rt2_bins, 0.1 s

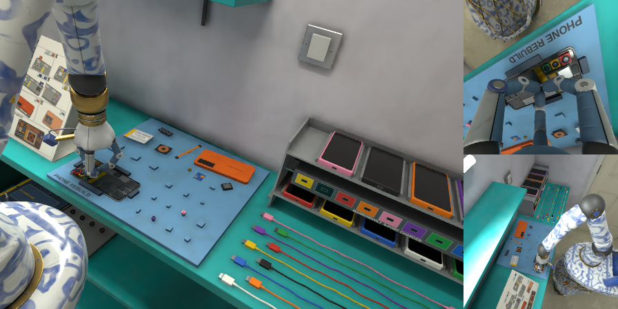R 386 122 837, 0 0 -100, 85 52 0, 6, tips 0 -9 132, 11 5 132, -10 4 132. Base. Camera -34 -390 1375, 76 30 -57, 47 -87 17

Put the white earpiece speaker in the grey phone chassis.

0 130 140 126 128 128 127 251 128 128 128 128 128 128 128 128 128 128 128 128
